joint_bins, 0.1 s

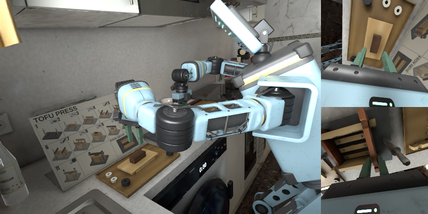R joints 129 15 -96 92 -77 87 -86, 485 -20 103, -1 0 -100, -31 -95 0, 21. L joints 120 54 -82 89 93 -102 118, 540 355 117, -1 0 -100, 99 -13 -1, 46. Torso joints 414. Base. Camera 70 908 459, 49 -82 -29, -87 -48 -11

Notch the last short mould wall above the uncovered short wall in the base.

136 130 128 129 134 130 129 49 131 128 129 128 129 126 128 107 125 128 128 128
